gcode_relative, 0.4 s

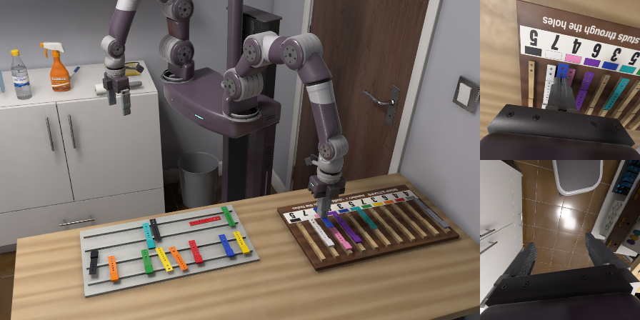R 307 -202 178, 0 0 -100, 0 100 0, 94. L 74 584 68, 1 0 -100, -93 38 -1, 2. Base. Camera 1026 1266 950, -57 -63 -53, -76 65 3

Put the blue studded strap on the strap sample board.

T1 G91 G1 X-0.7 Y0.1 Z0.2
T2 G91 G1 X-70.6 Y41.7 Z-4.0 A0.0 B0.0 C0.0 S0.0
